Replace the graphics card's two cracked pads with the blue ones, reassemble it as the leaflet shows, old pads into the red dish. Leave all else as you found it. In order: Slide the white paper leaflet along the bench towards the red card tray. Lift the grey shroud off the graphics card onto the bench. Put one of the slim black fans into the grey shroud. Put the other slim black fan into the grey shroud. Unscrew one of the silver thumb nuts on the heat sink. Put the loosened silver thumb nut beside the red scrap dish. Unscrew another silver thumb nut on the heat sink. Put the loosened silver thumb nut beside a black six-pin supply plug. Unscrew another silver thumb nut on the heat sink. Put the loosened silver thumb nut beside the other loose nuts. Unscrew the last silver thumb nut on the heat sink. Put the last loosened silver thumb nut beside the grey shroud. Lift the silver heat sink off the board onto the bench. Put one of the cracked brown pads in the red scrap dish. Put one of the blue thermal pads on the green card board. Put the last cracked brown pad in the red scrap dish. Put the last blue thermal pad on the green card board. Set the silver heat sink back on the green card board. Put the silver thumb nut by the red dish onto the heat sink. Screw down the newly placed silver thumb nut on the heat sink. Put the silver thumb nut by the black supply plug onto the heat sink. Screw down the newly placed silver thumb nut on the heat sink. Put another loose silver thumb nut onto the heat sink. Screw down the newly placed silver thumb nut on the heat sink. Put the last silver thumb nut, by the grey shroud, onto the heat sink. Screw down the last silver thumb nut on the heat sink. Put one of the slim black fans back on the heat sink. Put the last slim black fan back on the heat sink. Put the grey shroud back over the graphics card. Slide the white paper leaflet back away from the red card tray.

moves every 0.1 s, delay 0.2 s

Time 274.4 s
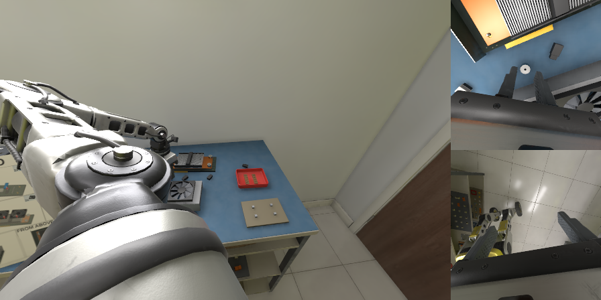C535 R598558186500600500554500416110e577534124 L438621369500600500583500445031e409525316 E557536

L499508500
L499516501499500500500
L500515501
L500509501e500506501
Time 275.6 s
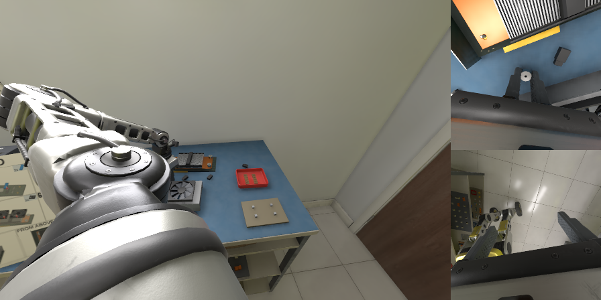C535 R598558186500600500554500416110e577534124 L437627369500600500584500445018e411528319 E557536

hold
L500493500500486500500
L500485500500470500500
L499482500500458500500e496495493
L499483501500450500500e496496493
L499487504500446500500e498496496
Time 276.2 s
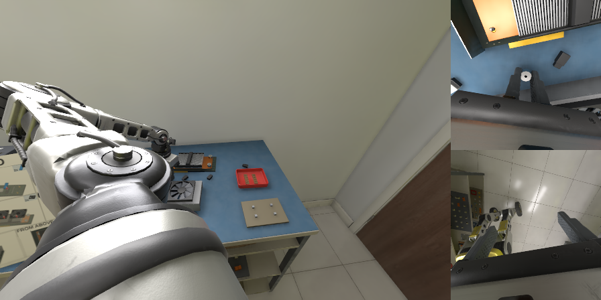C535 R598558186500600500554500416110e577534124 L437623369500600500594500465017e410526318 E557536

L497490508500445500500e501497501
L495493511500446500500e503498504
L495496513499446500500e504500506
L495497515500446501500e505502508
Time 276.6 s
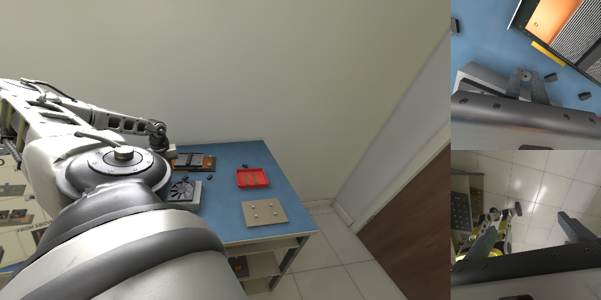C535 R598558186500600500554500416110e577534124 L437617371500600500590500543017e409525316 E557536

L495499516500446501500e506502509
L493500516500445500500e507501510
L493500517500445500500e507501509
L493500518500445500500e508503511
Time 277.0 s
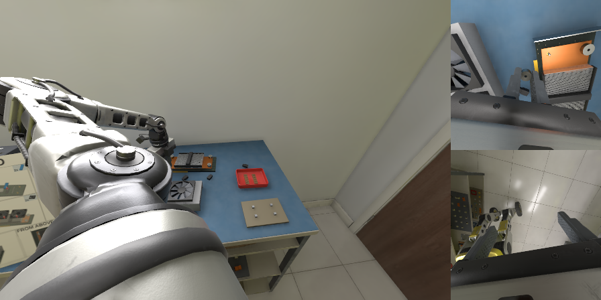C535 R598558186500600500554500416110e577534124 L434616378500600499518501598017e412525320 E557536

L494501517500446500500e508503510
L494502515501453501500e508504511
L495503513501462501500
L498502507500478500500
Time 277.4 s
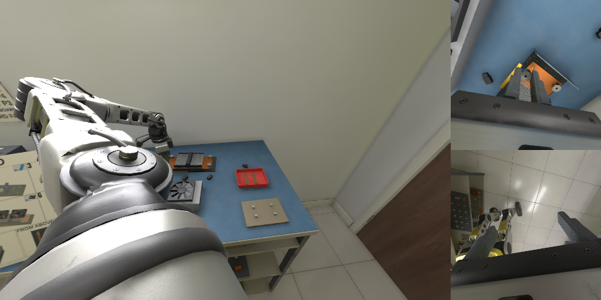C535 R598558186500600500554500416110e577534124 L431616386500600500440500580017e416526325 E557536

L499501502500493500500
hold
L500500500500500500500
L500501500500499500500
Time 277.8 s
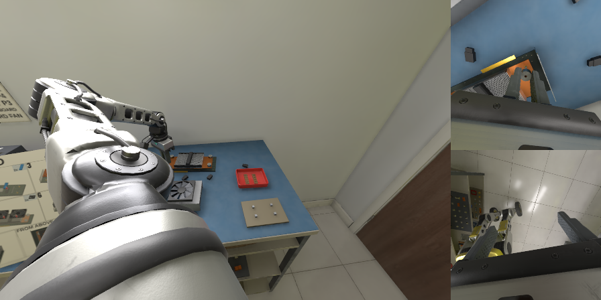C535 R598558186500600500554500416110e577534124 L430617388500600500421500561017e417527327 E557536

L500506499500493499500
L500511499500488499500
L500512500500491500500
L500509500500501500500
